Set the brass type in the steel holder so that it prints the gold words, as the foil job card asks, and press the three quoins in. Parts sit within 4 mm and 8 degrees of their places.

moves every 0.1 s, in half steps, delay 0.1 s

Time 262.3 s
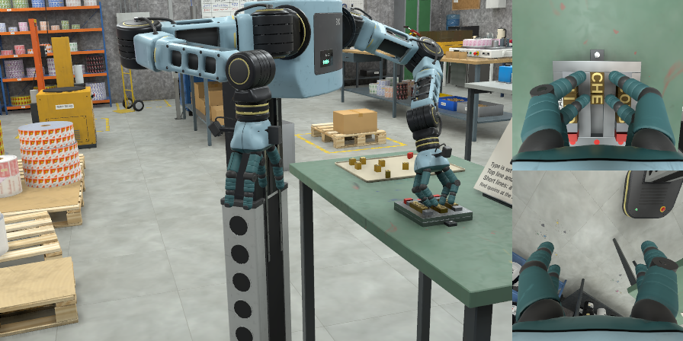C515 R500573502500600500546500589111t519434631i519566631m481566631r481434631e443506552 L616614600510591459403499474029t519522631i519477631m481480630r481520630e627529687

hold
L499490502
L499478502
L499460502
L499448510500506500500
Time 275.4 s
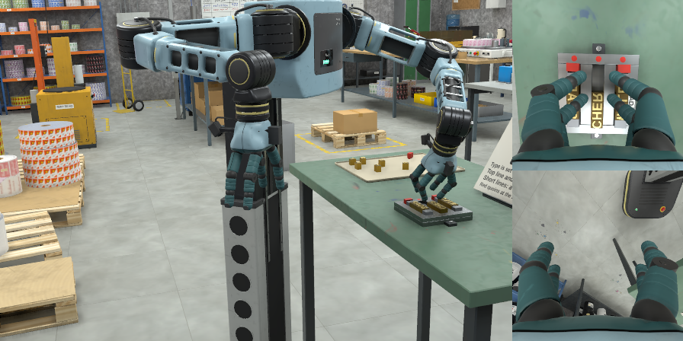C515 R500573502500600500546500589111t519434631i519566631m481566631r481434631e443506552 L613610611488591540596500528028t519522631i519478631m481478631r481522631e628528658

L504464621500418500500
L506474642499402502500
L506482649499396502500
L505486650501394503500
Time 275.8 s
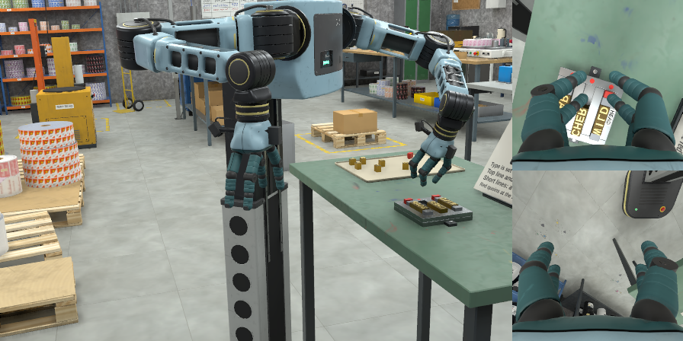C515 R500573502500600500546500589111t519434631i519566631m481566631r481434631e443507552 L613604622478591535584500554029t519522631i519478631m481478631r481522631e631524678

L506490649501394503500
L507492647501394503500
L509494645502394501500
L512496644502394501500
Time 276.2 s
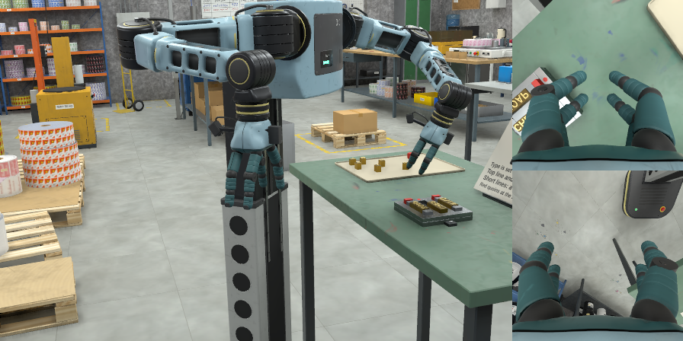C515 R500573502500600500546500589111t519434631i519566631m481566631r481434631e443507552 L614602645462591516542501591029t519522631i519478631m481478631r481522631e621518708

L514498645502394501500
L515500645502396501500
L517502646501396503500
L518504644502396501500e385448560
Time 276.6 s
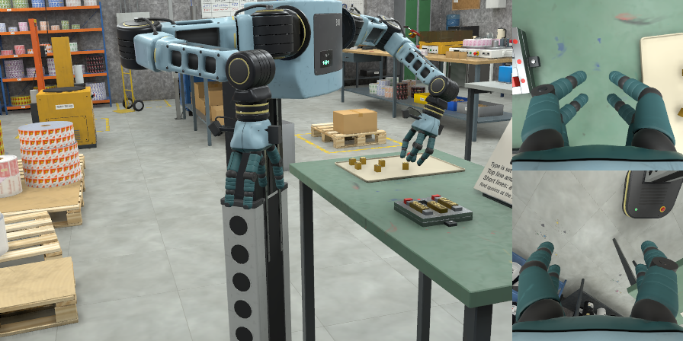C515 R500573502500600500546500589111t519434631i519566631m481566631r481434631e443507552 L616601670459591490478501598029t519522631i519478631m481478631r481522631e603510728

L520506644500394500500e391458546
L520508644500394500500
L521512647500396500500
L523514648500398500500
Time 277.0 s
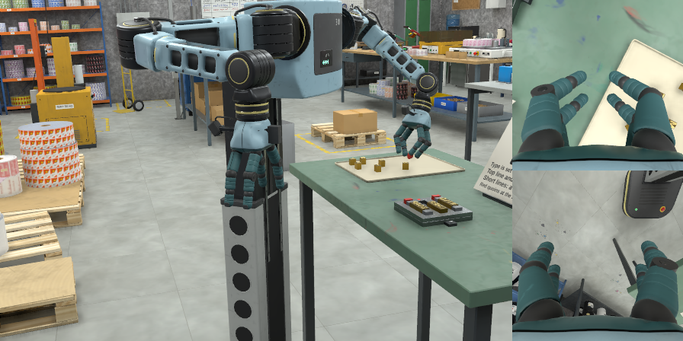C515 R500573502500600500546500589111t519434631i519566631m481566631r481434631e443507552 L619602689469591471434501575029t519522631i519478631m481478631r481522631e585502736

L521518634502420501500
L516520616502450501500
L509518578503476499500
L505512544
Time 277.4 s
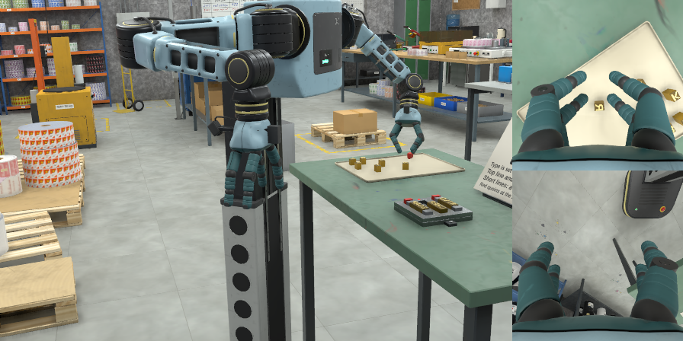C515 R500573502500600500546500589111t519434631i519566631m481566631r481434631e443506552 L623605713487590459405500530029t519522631i519478631m481478631r481522631e577500738

hold
hold
hold
hold
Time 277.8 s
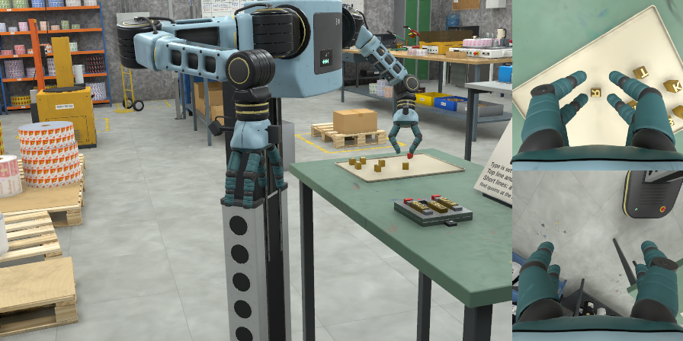C515 R500573502500600500546500589111t519434631i519566631m481566631r481434631e443506552 L623606719490591459404501527029t519522631i519478631m481478631r481522631e577501738

hold
hold
L501500496
L502500494
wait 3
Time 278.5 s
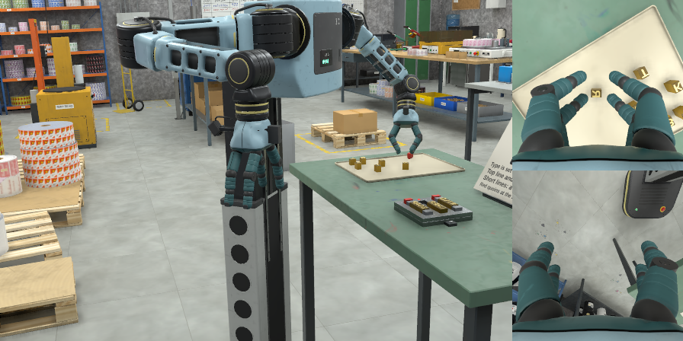C515 R500573502500600500546500589111t519434631i519566631m481566631r481434631e443506552 L624606719490591459404501527029t519522631i519478631m481478631r481522631e577501738

L503518499499500502500
L504536499499498502500
L504550499
L502552501
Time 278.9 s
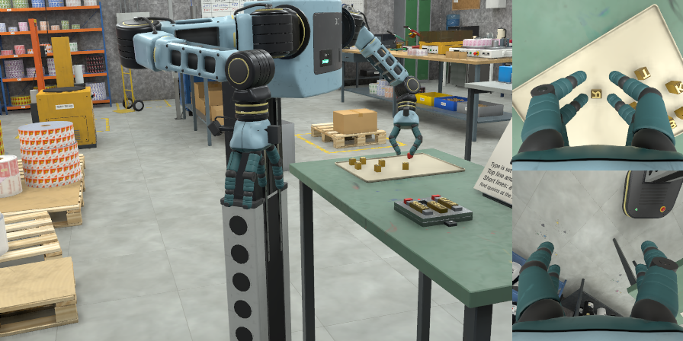C515 R500573502500600500546500589111t519434631i519566631m481566631r481434631e443506552 L624607718489591459404501527029t519522631i519478631m481478631r481522631e579502738

L502544501502500501500
L500534500
hold
hold
